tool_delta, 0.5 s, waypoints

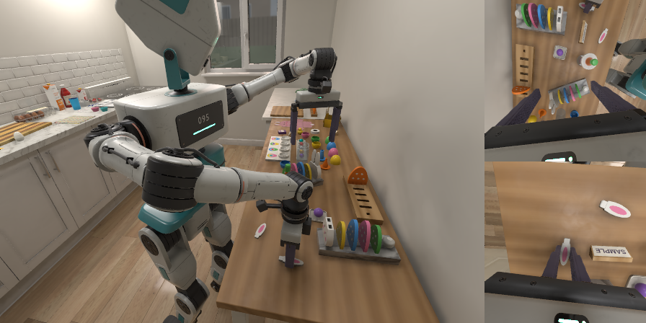R 119 576 445, 1 100 0, 30 0 95, 23. L 235 325 735, 0 100 -1, -100 0 -9, 128. Base. Camera 591, -2 48 88, 100 4 0

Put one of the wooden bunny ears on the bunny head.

R515522421480484466477 L562546502468517471441 B500500500
